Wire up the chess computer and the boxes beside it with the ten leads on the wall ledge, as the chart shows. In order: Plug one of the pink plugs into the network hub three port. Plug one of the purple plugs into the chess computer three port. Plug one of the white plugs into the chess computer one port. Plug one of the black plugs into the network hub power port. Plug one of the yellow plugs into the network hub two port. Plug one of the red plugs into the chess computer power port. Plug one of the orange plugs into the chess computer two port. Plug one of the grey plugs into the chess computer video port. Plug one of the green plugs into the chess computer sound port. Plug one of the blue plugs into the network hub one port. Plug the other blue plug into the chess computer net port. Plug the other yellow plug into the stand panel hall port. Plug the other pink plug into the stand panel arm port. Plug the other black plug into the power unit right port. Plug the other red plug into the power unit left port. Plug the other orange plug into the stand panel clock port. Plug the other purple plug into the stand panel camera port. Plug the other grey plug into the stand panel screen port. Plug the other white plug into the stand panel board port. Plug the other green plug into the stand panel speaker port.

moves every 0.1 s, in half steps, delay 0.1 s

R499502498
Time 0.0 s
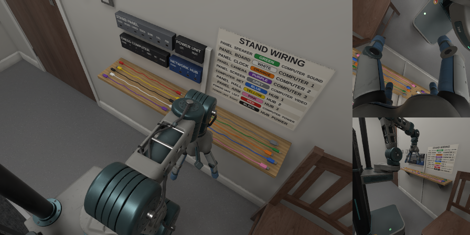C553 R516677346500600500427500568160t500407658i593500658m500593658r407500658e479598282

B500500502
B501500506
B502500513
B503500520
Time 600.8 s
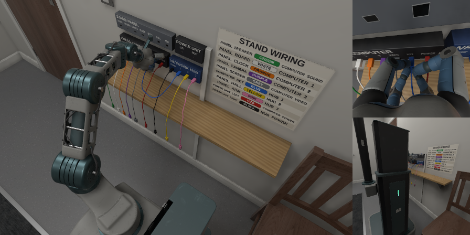C553 R473693486528573562522558422009t500486658i521500625m500514660r486500660e435627378

R521500516t500500499
R521500516
R521500516
hold
R515498508t500501501
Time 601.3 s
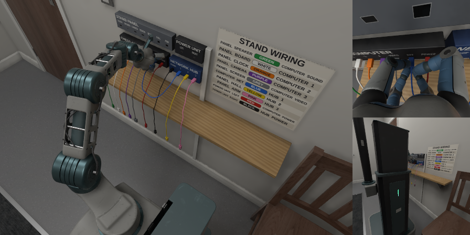C553 R473693486528573562522558422009t500486657i521500625m500514660r486500659e435627379

R508498504
R503498500
R502498499
R502498499
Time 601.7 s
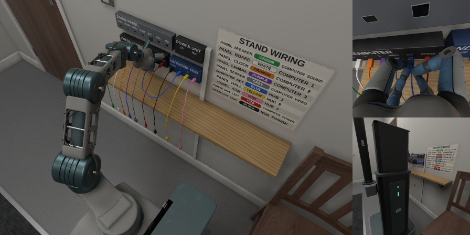C553 R473693486529573563521559422009t500486658i521500625m500514660r486500659e435626378

Rt500500499
R502500499t500501498
R500500500
Rt500502498
hold
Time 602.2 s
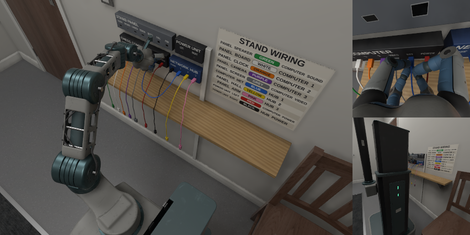C553 R473693485529572563521559422009t500486657i521500625m500514660r486500659e434626378

Rt500502500
R499498498
R499498496
hold
hold
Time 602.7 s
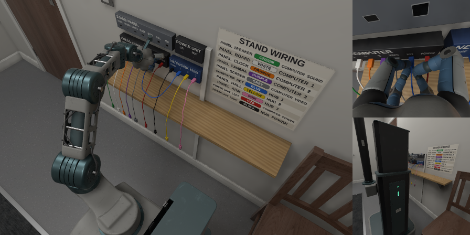C553 R473693485529572563521559422008t500487657i521500625m500514660r487500659e434626378

hold
Rt500498501m500506500r494500500
hold
Rt500497502m500506500r494500500
Rm500506500r494500500
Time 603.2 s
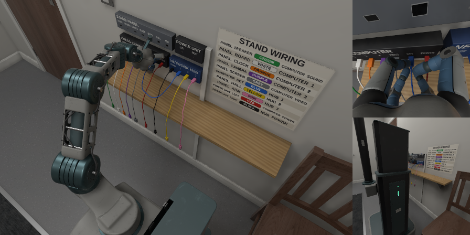C553 R472693485529572563521559422015t500485658i521500625m500519660r481500659e434626377

Rt500501500m500503500r497500500
Rt500502499m500501499r499500499
hold
Rt500501499
Rt500502499
Rt500502498
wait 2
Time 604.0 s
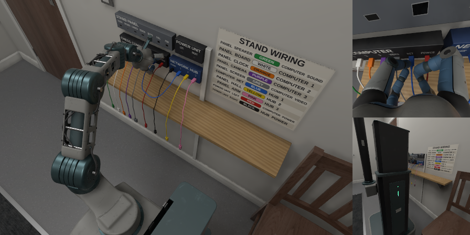C553 R472693485529572563521559422015t500488656i521500625m500521659r479500658e434626377

R497498497t500500501
R495494491t500499501
R487488482t500499501
R481484471499498498500
R475486458496494493500m500500499
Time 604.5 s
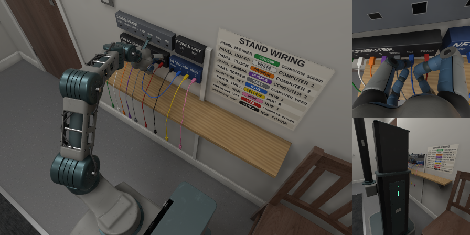C553 R470691482529572563522559422016t500487657i521500625m500521659r479500658e432624374

R472488445494488487500r499500499
R473494434489478475500m500501499
R475502427485468466500
R481516424480458454500
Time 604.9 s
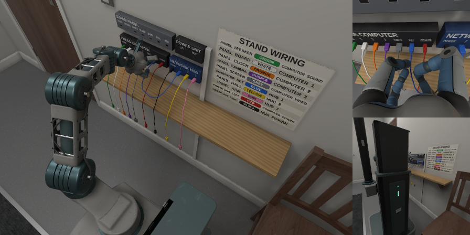C553 R465689470531571563539551423016t500487657i521500625m500522658r478500658e426618362

R488528424475452445500
R494534424471448441500
R496538423469446438500
R498542423466444437500
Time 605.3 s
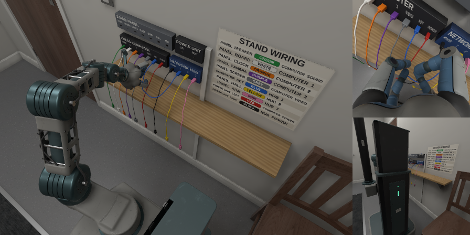C553 R462694455536569562574519436017t500487657i521500625m500522658r478500657e422616353

R501548426464444439500
R505556428463444440500
R509564430462442438500
R516572432460440440500
